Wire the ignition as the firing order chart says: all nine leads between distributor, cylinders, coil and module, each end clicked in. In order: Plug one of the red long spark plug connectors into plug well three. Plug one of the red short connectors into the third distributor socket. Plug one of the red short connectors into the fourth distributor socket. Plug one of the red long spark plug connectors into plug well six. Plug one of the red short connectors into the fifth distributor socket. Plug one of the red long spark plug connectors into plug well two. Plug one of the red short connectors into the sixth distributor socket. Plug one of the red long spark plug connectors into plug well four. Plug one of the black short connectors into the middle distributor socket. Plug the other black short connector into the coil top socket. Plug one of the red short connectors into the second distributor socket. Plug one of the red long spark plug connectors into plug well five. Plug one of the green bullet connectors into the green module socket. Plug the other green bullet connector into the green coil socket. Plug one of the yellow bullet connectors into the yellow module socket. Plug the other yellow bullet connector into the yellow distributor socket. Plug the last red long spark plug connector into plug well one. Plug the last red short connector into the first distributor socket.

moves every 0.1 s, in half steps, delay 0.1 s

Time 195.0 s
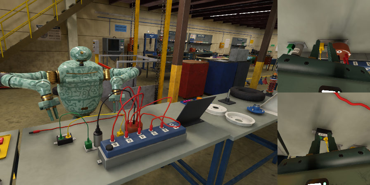C518 R378627485531594485544500590023e290571507 L473625519508594467597500523023e501563601

R470506505509478524500 L504506542526528503500
R470506503509478526500 L502506542526528501500
R470506503507478526500 L502508540526528499500
R470506503505478526500 L504508540526528499500
R470506503505478526500 L504506540528528497500
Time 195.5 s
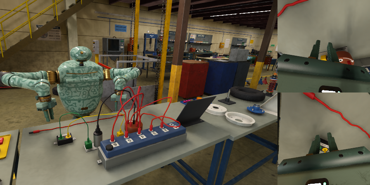C518 R370629486510599497524500597023e294569505 L474627530500599490600500496023e502563602

R472506503503478526500 L502506542526528495500
R472506503503478526500 L502508540526528495500
R472504503501478528500 L504508540526528493500
R472506503499476528500 L504508540526528491500
R472506503499478526500 L502506540524528489500
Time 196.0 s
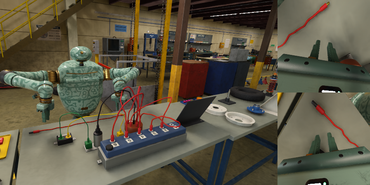C518 R362631486486599500502500600023e300566503 L475629541505599514595500469023e500562599

R472506505499478526500e522484495 L502506540524528489500
R472506503497478526500 L502506540523528487500
R472504503495478526500 L502508540521528487500
R472506505493476526500 L502506538521528485500
R472506505493476524500 L502506540521528483500
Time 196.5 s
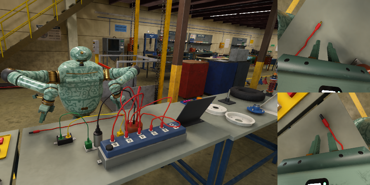C518 R354632487463593493481500598023e305563502 L475631552521593531584500445023e497560595

R474506505493478524500 L500508538519528483500
R474504503491478524500 L500508538519528483500
R474506503491478524500 L502508538517528481500
R474508505489478524500 L502508538517528481500
R476514505489482520500 L499514534513524483500
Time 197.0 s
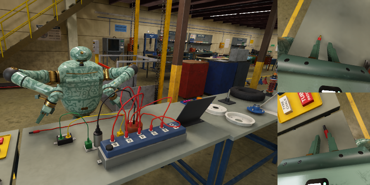C518 R347634488446581476459500591023e310561501 L476634562545580538566499424023e493558590

R482520505493484516500 L499522528509520486500
R488522502494490510500 L499524518508512490500
R494520502496494506500 L498520510504506494500
R496516502 L498514504
hold
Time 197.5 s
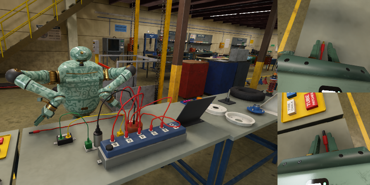C518 R343640488440571463448500585023e314563500 L476639568560571537553499415023e489560585

hold
hold
R502510500500500500506 L502510498500500500503
R502522498 L504524496
R502536496 L504536496
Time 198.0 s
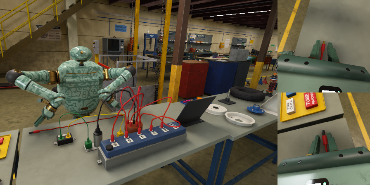C518 R343641488440571463448500585025e315565499 L476641568560571537553499415026e489561585

R502542498 L504542496502500502500
R502538500 L502538498
R502528500 L500528500500500500500e504532496
R500518500 L498518500e504522498
R498510500 L498512500
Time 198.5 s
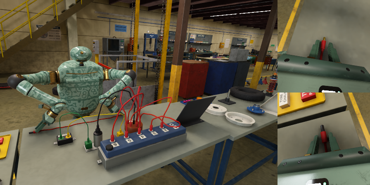C518 R343651488440571463448500585029e317572497 L477650567560571538553500415026e490570583

hold
R500500502 L500500502
hold
hold
R500498500500500500471 L500500502500500500474
hold
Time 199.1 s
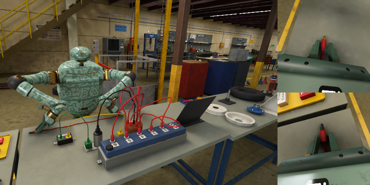C518 R343653488440571463448500585029e317573497 L477652567560571538553500415026e490571582

hold
hold
hold
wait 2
R500490502502500498500 L498490502498500504500
R502478502504500494500 L498478500496498506500
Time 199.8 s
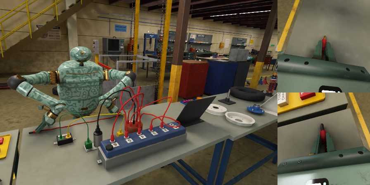C518 R343652488440571463448500585015e317573497 L477652567560571537553500415011e490571582

R502462504506504488500 L498462498492496510500
R502450506509508484500 L494450498491492516500
R506442506513512477500 L494442498487488521500
R506440508515516473500 L492440498483484523500
R504442508515520471500 L492442496481480525500
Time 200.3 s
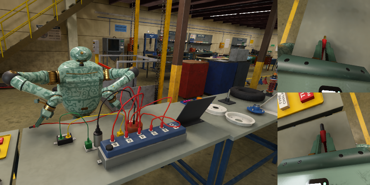C518 R345640488450582474454500589015e307567500 L475640566546582534559500419011e495563591

R506444508513520471500 L492444496481478525500
R508444508511520472500 L490444496479478525500
R508446508511520472500 L490446496479480523500
R512448510511522470500 L492448496479480521500
R520448511509522470500 L494448496477480519500
